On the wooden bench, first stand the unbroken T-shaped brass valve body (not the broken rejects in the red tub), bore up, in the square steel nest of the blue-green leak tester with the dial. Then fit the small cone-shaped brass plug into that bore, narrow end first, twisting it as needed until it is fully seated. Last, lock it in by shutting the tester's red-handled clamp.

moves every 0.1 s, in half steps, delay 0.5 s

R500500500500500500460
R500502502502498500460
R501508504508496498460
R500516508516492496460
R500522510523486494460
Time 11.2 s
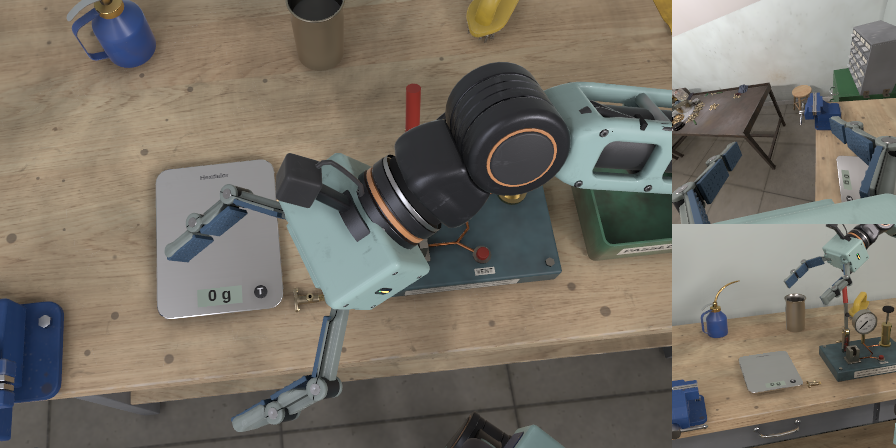C570 R470633279422550462458504591138e608623300

R499528513527480492460
R496530511529478491465e463494515
R495528512529476491500
R496528507527472492500
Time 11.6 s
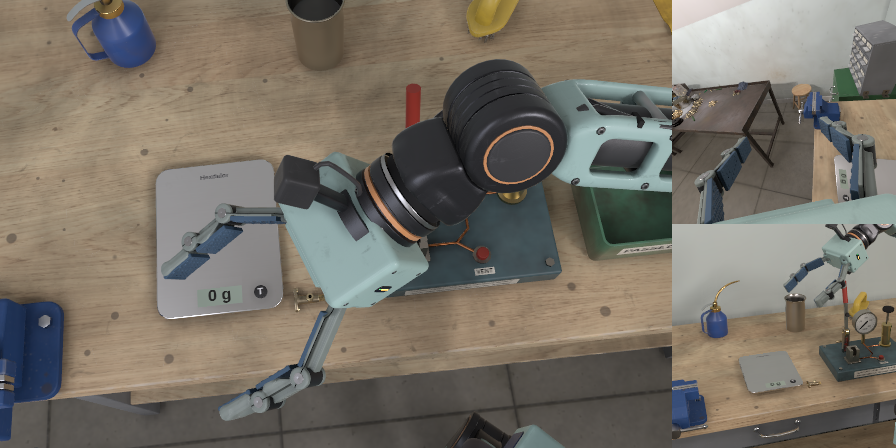C570 R470634279423551462457502590113e608623300

R496528507525470492500
R496528509523472492500
R500524510521470493500e458502514
R502522510521468493500e456506515
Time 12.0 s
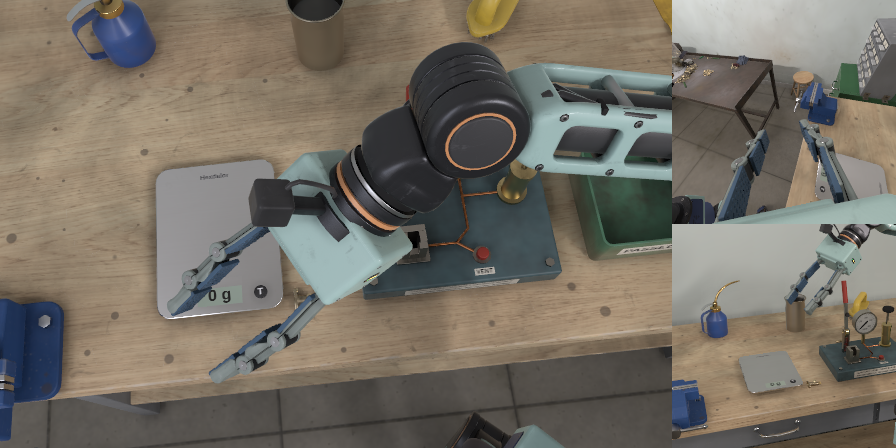C570 R469640282432563463443486581050e602622302

R503522514521468493500e456504513
R503518514519468493500e457502510
R505518513517466494500
R505518513515466494500
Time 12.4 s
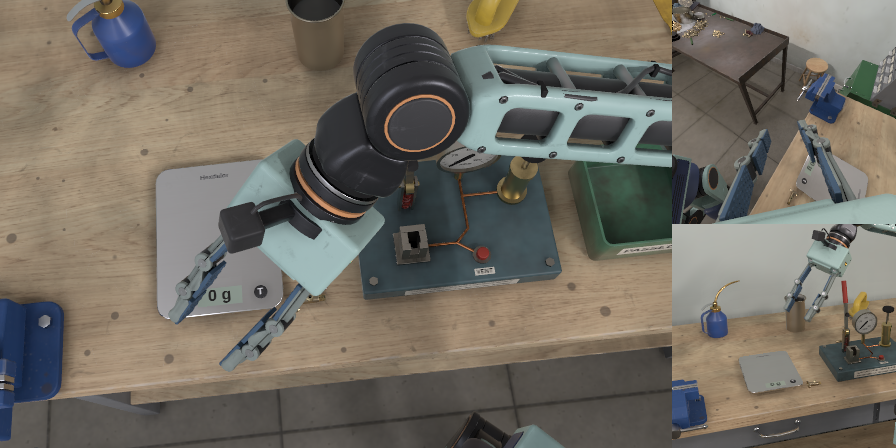C570 R469646284443573462428477565049e592621305

R505518513515466492500
R507516513515464492500e454502507
R505516513513464493500e456506506
R505516513511464493500e455502502
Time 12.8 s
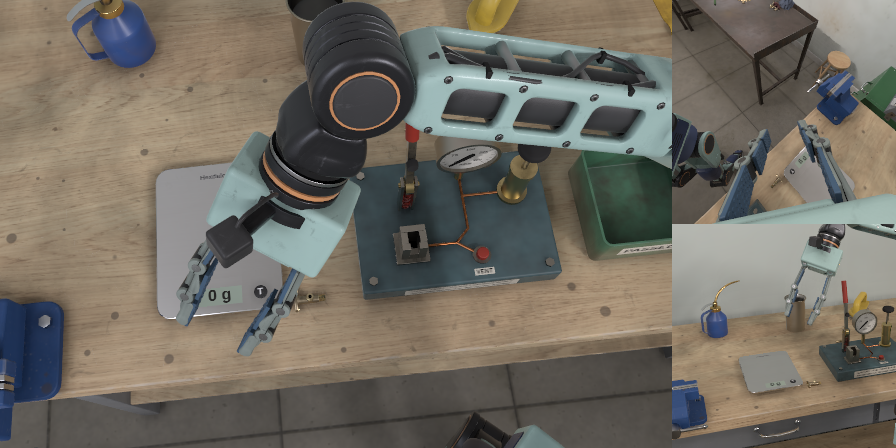C570 R470650287458582461412473538049e583622308

R505516511511466493500e457500500
R505514511511464493500e457502500
R505514511509462494500e460492495
R505516511509462494500e466474488
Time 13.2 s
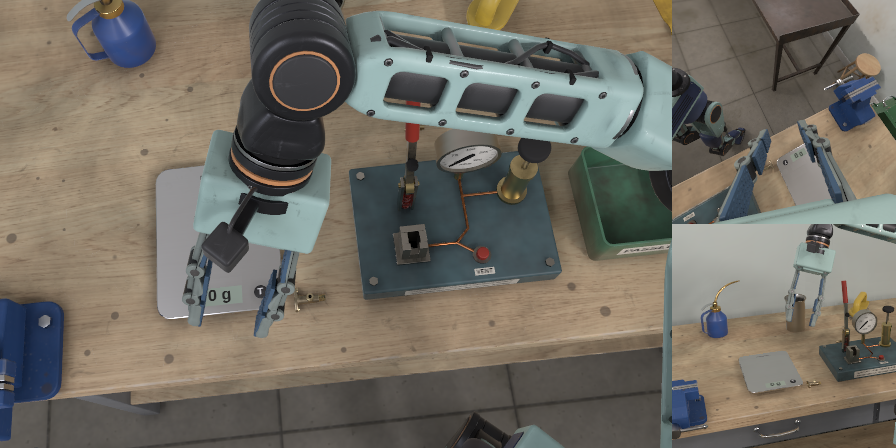C570 R471654289471587460404474514049e574622309

R507514511509464494500e469460481
R507512511509464494500e468456477
R505514511506464492500e463460476
R505514511506462492500e461462474
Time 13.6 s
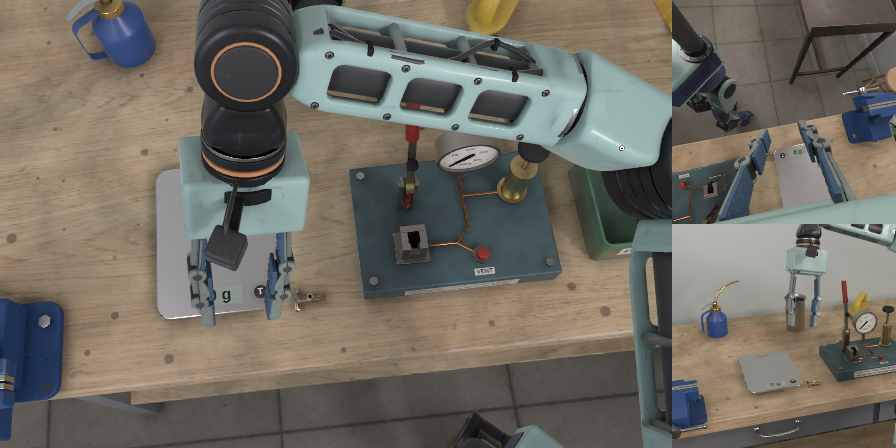C570 R472657292488591461404479482049e564623310

R503512512504462493500e459466475
R505512511504464491500e459470475
R505514511504464491500e459472473
R504514509504464491500e460476472
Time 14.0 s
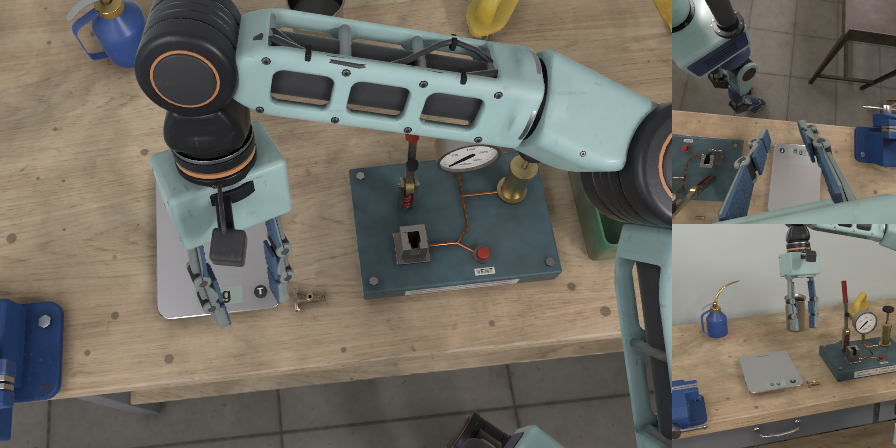C570 R473660295503594465412486455049e557616306

R504512509502462491500e458478471
R505512511502462489500e456480470
R505512511501462487500e456484470
R504512509502464489500e460484471
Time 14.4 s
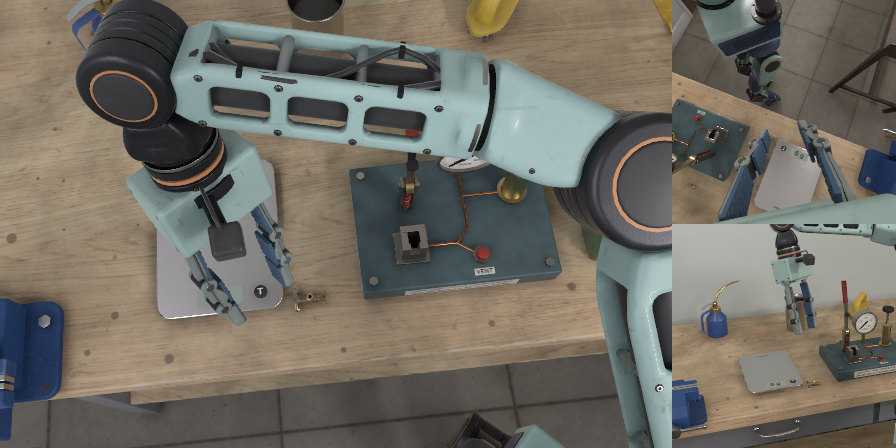C570 R474663298518594470427492432049e548609301

R504512509502464489500e462486470
R504512509501464487500e460490471
R502512510501464485500e458492469
R502512510501464485500e460492469
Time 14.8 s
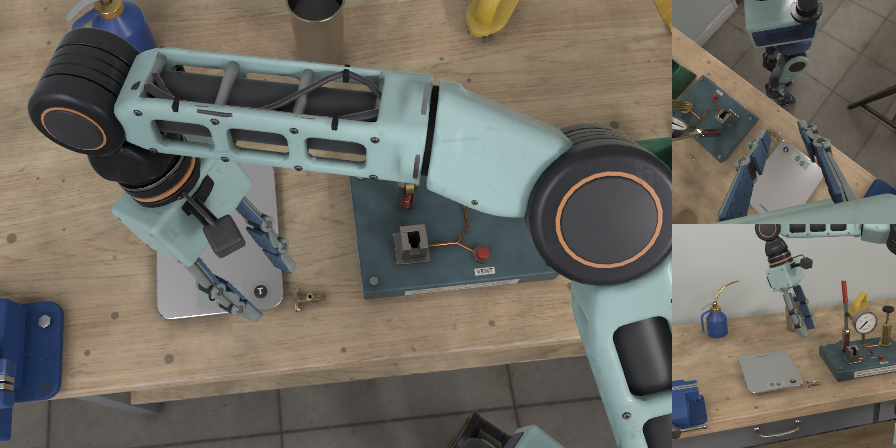C570 R475665300531592477445497416049e539605295

R504512509498466484500e461494468
R504510507498466484500e461494466
R502510508498468484500e465496467
R503510505499474486500e471498472
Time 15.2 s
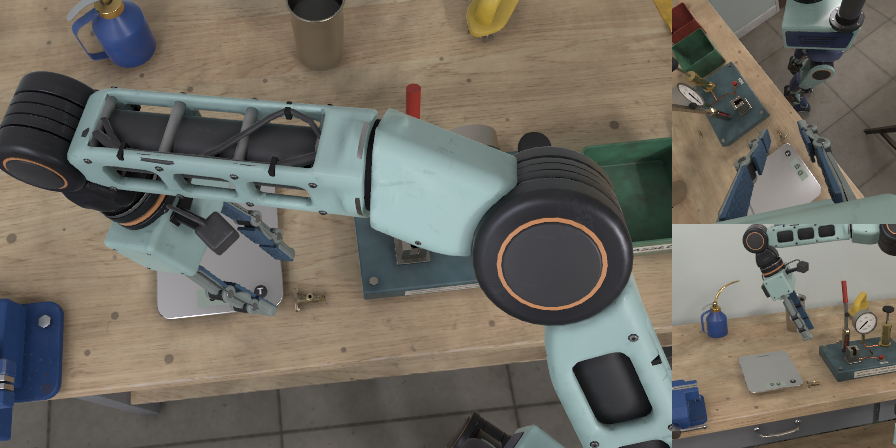C570 R476668302544589487470501405049e530602288

R503508503500482490500e478498478
R500504502501490494500e488498484
hold
R500500500500498500500
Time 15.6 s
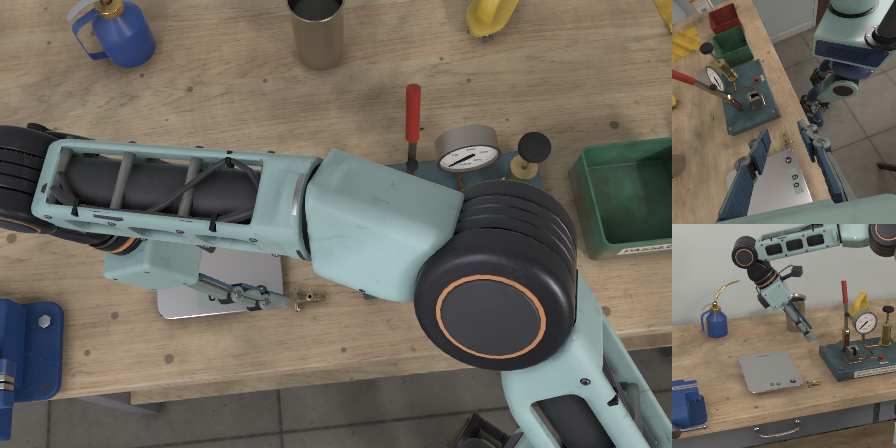C570 R477671304557582500499501400049e522601282

hold
R500500500
hold
R500504500
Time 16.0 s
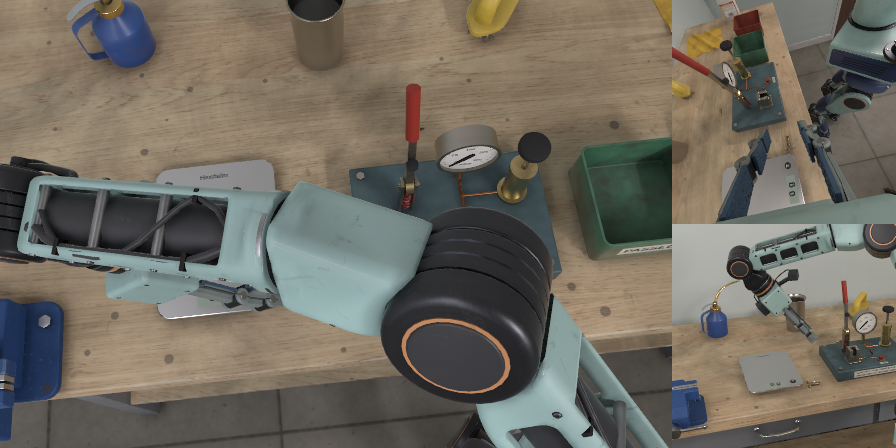C570 R477672304563578507511500401049e517601277

R500514500e498514499
R500530500e498530499
R500542500e498542500
R500552500e498546500
R500554500e498546500
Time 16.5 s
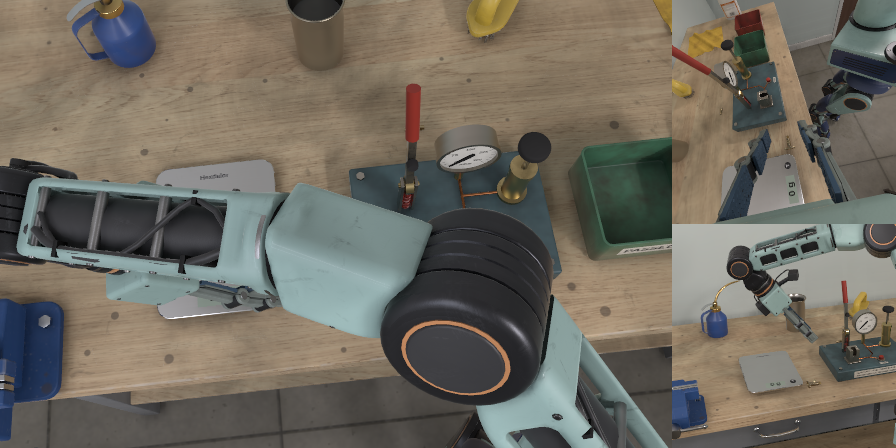C570 R477672304562578507511500401049e517600276

R500546500e498544500
R500542500e500544500
R500540500e500544500
R500544500e500546500
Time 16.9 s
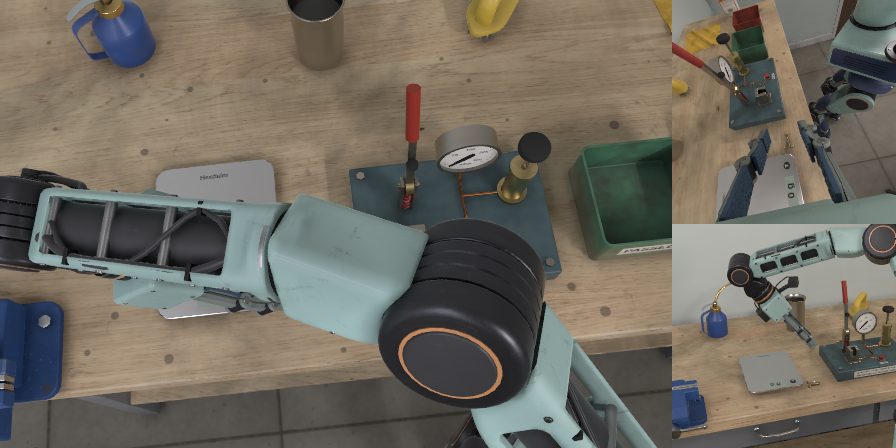C570 R477678305562578507511500401049e516606276

R500546500e500546500
R500544500e500546500
R500540500e500542500
R500534500e500540498
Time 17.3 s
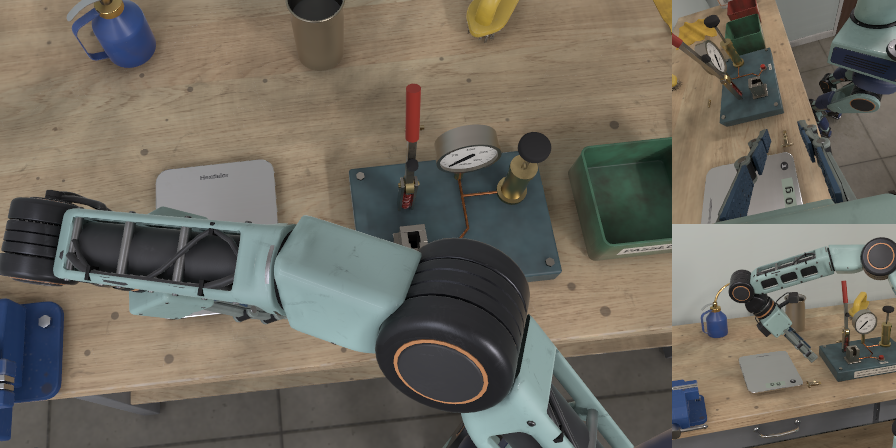C570 R477688305562578507511500401049e516616276

R500520500e500528498
hold
hold
R500502500
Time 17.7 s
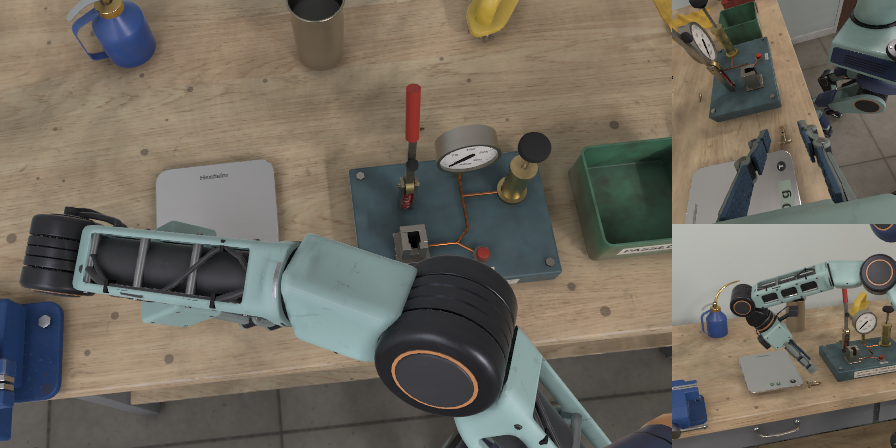C570 R477698305562578507511500401049e516626276

hold
hold
R503508503
R504516509500502500500
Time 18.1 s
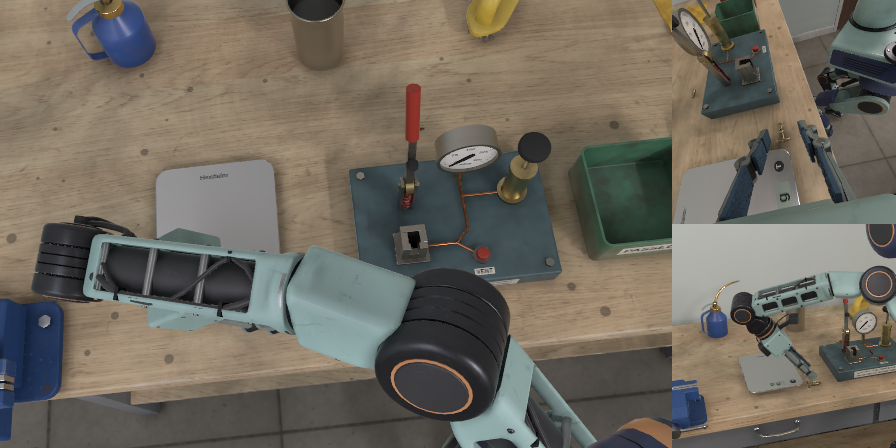C570 R477703305562578507511500401049e516632276

R505530513
R505538513500502500500
R504540509
R503532505500502500500
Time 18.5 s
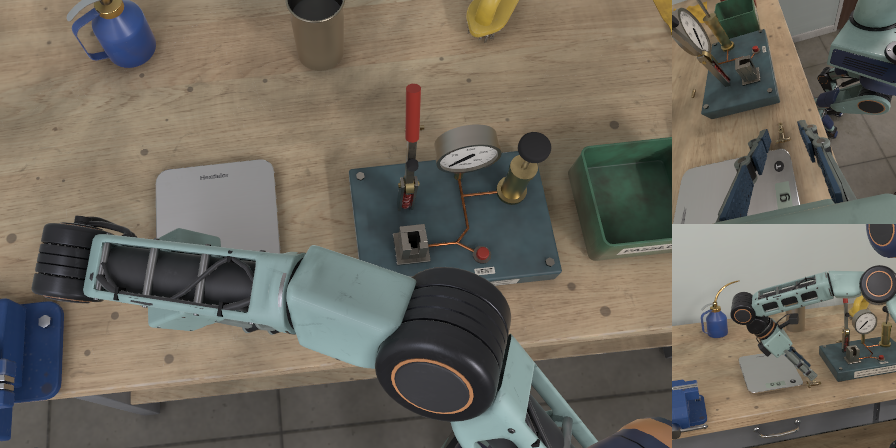C570 R477703305562578507511500401049e516631276

R502524501
R500518500
R500510498
R500504498
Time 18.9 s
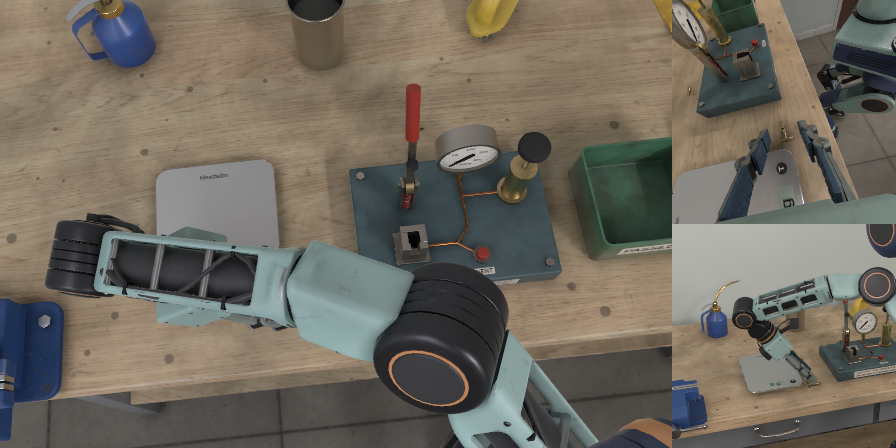C570 R478709307563578506510500401049e516634278

R500502500
hold
hold
hold
